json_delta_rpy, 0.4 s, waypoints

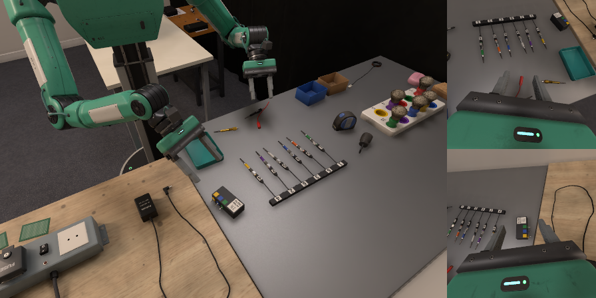R 714 132 143, 61 45 -65, 53 -85 -8, 73. L 436 413 109, 70 -15 -70, -23 -97 -3, 52. Camera 1120 52 630, -66 21 -72, 32 95 -2

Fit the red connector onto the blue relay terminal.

{"right": {"position": {"x": 56.0, "y": 56.1, "z": -87.9}, "rotation": {"roll": -7.9, "pitch": 4.5, "yaw": -6.5}, "grip": 0.54}, "left": {"position": {"x": 4.4, "y": -10.9, "z": -76.0}, "rotation": {"roll": 0.6, "pitch": 7.4, "yaw": -1.7}, "grip": 0.27}}
